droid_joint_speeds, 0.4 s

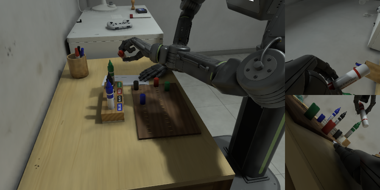R joints 12 55 -74 106 -57 -29 104, 370 -151 707, 35 21 -91, 79 45 41, 25, tips 46 87 63, 23 121 81, 4 129 86, -15 122 82, -34 103 72. L joints 40 33 -82 108 125 40 -103, 512 -30 911, 81 -26 -53, -28 61 -74, 15, tips 13 -26 104, 20 -53 105, 6 -53 105, -8 -34 48, -18 -34 44. Torso joints 738. Base. Camera 555 682 1195, -13 -83 -54, -99 16 -1

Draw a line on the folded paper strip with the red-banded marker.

[0.00, 0.00, 0.00, 0.00, 0.00, 0.00, 0.00, 0.71, 0.000, 0.000, 0.000, 0.000, 0.000, 0.000, 0.000, 0.000, 0.000, 0.000, 0.000, 0.000, 0.000, 0.000, 0.000, -0.40, -0.40, 0.30, -0.20, -0.05, -0.06, 1.21, 1.00, 0.000, 0.000, 0.000, 0.000, 0.000, 0.000, 0.000, 0.000, 0.000, -0.001, -0.002, -0.003, -0.001, -0.002, -0.002, 0.001, 0.000, 0.000, 0.000]
